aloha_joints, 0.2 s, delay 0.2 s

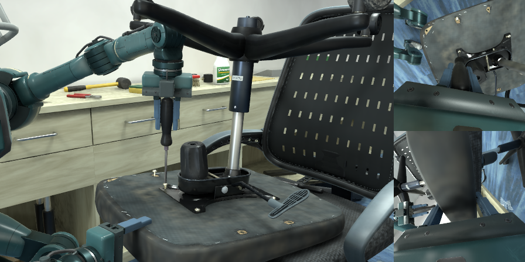R joints 18 51 -33 101 -45 28 7, 512 -163 610, 55 83 -9, -8 -6 -100, 73. L joints 113 1 -99 49 111 -107 -38, 535 34 805, -6 12 -99, 99 9 -5, 30. Torso joints 62. Camera 667 -841 988, -7 97 -22, 100 7 -1
[1.974, 0.018, -1.723, 0.850, 1.930, -1.864, -0.655, 0.27, 0.308, 0.898, -0.569, 1.758, -0.783, 0.492, 0.128, 0.66, 0.062]

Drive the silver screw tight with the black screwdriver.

[1.938, 0.035, -1.641, 0.870, 1.864, -1.892, -1.566, 0.00, 0.309, 0.899, -0.567, 1.760, -0.782, 0.495, 0.128, 0.57, 0.061]
